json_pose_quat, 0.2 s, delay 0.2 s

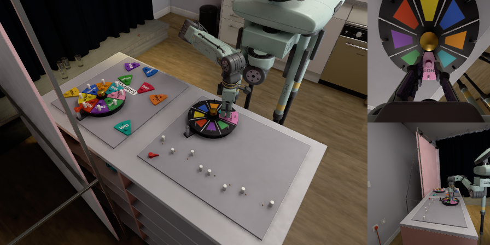R 487 -4 85, 0 0 -100, -88 -48 0, 25. Base. Camera 1235 345 855, -54 -43 -72, -61 79 -1
{"arm": {"position": [0.487, -0.004, 0.085], "rotation": [0.001, -0.860, 0.511, 0.001], "gripper": 0.025}, "base": [0.000, 0.000, 0.000]}

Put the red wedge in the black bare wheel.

{"arm": {"position": [0.493, -0.058, 0.138], "rotation": [-0.001, -0.887, 0.462, 0.001], "gripper": 0.030}}
